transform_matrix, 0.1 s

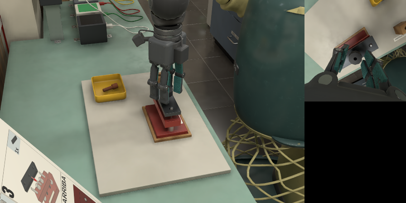R 447 293 116, 0 0 -100, -61 -79 0, 46. Camera 491 1051 623, -1 -81 -58, -100 1 0
matrix: 0.794 -0.609 0.000 0.447 -0.609 -0.794 -0.003 0.293 0.002 0.003 -1.000 0.116; gripper: 0.046

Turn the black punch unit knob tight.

matrix: 0.985 -0.174 0.000 0.446 -0.174 -0.985 -0.003 0.293 0.000 0.003 -1.000 0.116
